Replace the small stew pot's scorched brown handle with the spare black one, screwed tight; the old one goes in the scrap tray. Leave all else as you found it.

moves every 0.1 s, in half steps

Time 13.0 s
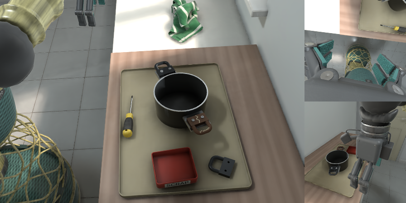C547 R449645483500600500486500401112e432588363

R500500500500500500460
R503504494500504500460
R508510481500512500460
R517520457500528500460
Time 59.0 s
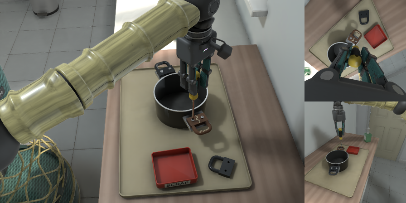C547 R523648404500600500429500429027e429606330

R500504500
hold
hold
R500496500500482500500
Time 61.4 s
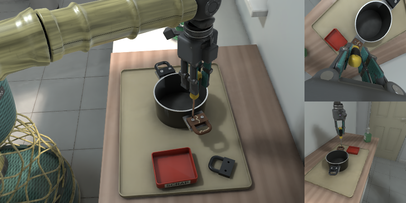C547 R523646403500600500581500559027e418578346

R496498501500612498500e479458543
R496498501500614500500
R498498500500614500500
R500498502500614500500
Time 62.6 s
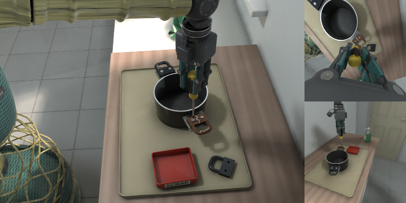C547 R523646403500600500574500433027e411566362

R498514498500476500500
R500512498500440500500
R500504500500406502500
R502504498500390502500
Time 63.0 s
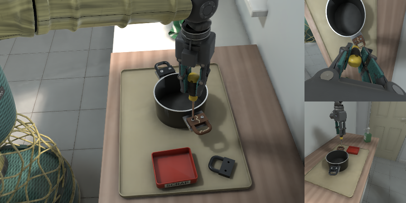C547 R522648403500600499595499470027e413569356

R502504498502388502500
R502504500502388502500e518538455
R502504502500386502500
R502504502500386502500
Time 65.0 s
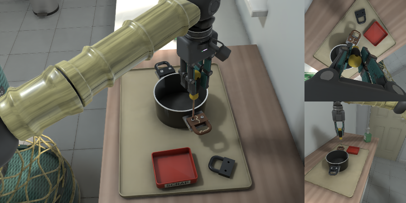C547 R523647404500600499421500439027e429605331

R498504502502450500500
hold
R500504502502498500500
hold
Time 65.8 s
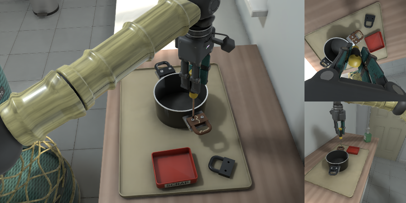C547 R523646404500600500446500416027e429607330

R498494500500504500500
R502498500500550500500
R502500500500588500500
R502498502500604500500
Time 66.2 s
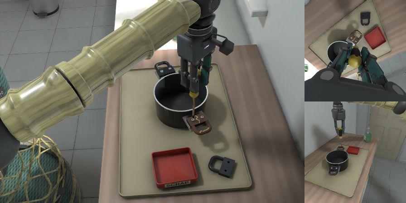C547 R523645404500600500422500438027e429605331

R502498502500606500500
R502498500500606500500
R502498498500608498500
R502498498500608498500
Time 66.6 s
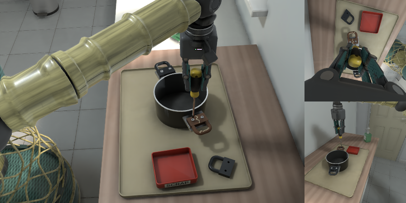C547 R524645404500600500401500513027e427599333

R500498498500608500500
R500500498500608500500
R500498498500608500500
R500498498500608498500
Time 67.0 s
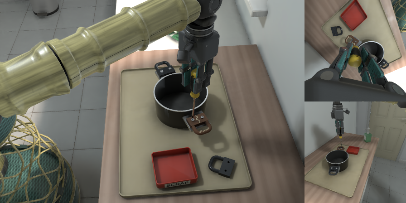C547 R524645403499600500442500581027e424593336

R500498498500608498500
R498498498500606500500
R498498498502606500500
R498498498500608498500e481460525
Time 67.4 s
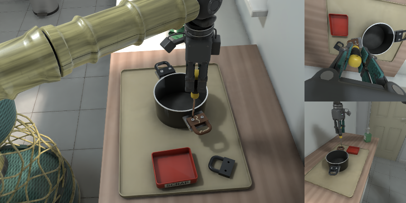C547 R524645403500600500519500598027e421586340

R496498499500608500500
R496498501500608500500
R496500501500608500500
R496500501500610500500
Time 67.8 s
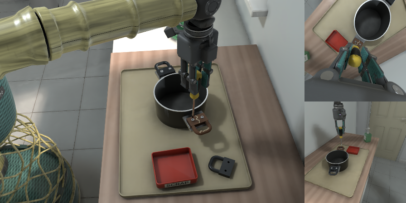C547 R523646402500600500585500553027e417578346

R496498503500612498500
R496498503500612498500e480460549
R498498502500610500500
R498498502500606500500
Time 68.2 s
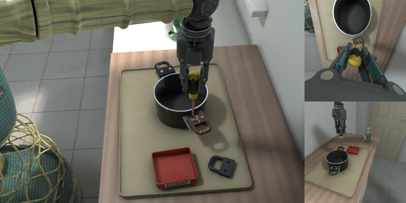C547 R522646403500600500596500472027e413570356

R498500500500582500500
R498498500500542500500
hold
hold
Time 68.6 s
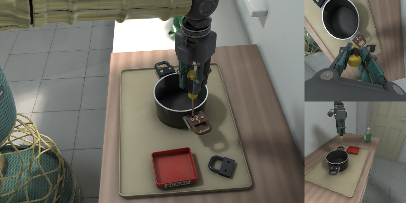C547 R522646403500600500578500438027e411566361

hold
hold
hold
R500510502500490500500
R500518502500480500500
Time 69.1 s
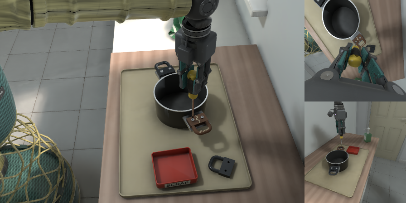C547 R522646403500600500580500440027e412567361

R502514500500464500500
R500506500500448500500
R500506498500442500500
R500506498500442502500
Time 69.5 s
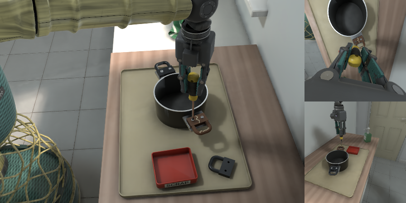C547 R522648403500600500596499471027e413570356

R502506500500442502500
R502506500500442502500
R500506500500442502500
R500506498502440502500
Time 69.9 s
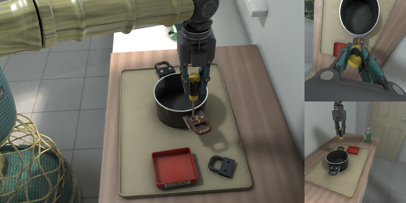C547 R523647403500600499599500514027e415574351

R500506498502440502500
R502506500500442502500
R502506502500442502500
R502506500500442502500
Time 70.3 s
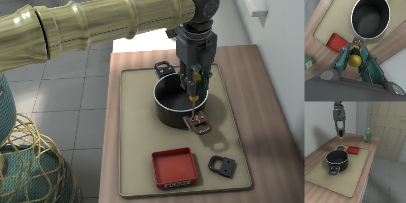C547 R523647402500600499584500555027e417578346

R500506500502440502500
R500506500500440502500
R502506502500442502500
R502506500500442502500
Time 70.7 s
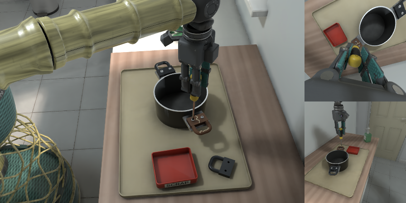C547 R523647402501600499552500585027e419583342

R502506500500442502500
R500506500500438502500
R500506502500420502500
R502506502500400502500
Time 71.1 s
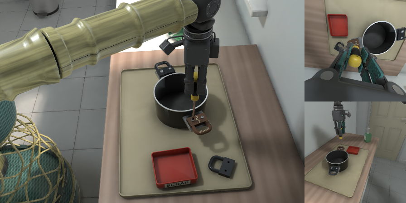C547 R524647403501600499504500600027e421588339

R502506502500392502500
R500506502500392502500
R501506504500392500500
R501506504500394502500
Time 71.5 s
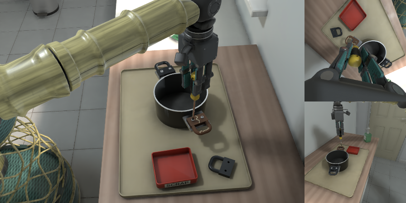C547 R524647403500600500431501572027e425595335

R500506502500394502500
R498506502500394500500
R498506502500394500500
R498506502500392502500
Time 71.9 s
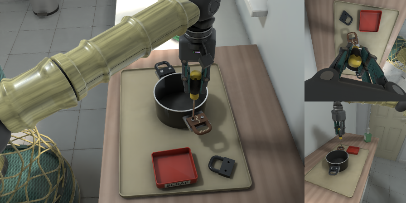C547 R523647403500600500400500501027e427601332

R498506502500394502500
R498506502500394500500
R498506502500398500500
R498506502500434500500
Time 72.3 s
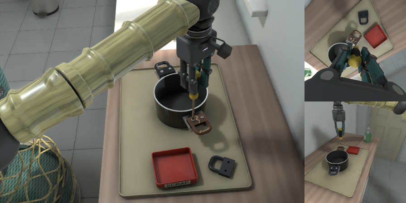C547 R523647404500600499428500430027e429606330

R500506502502474500500
hold
hold
R500496502500486500500
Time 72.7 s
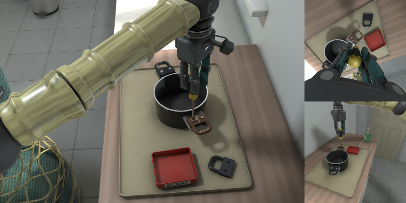C547 R523647404500600499437500423027e429607330

R500490502500472500500
R500488500502476500500
R498492498502494500500
R500496500500536500500
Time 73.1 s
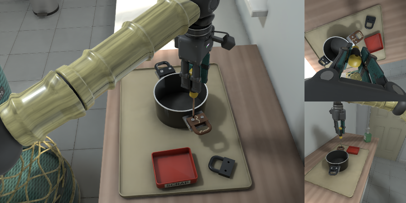C547 R523646404500600500448500415027e429607330

R502498502500580500500
R502498502500600500500
R502498500500606500500
R502500500500608500500
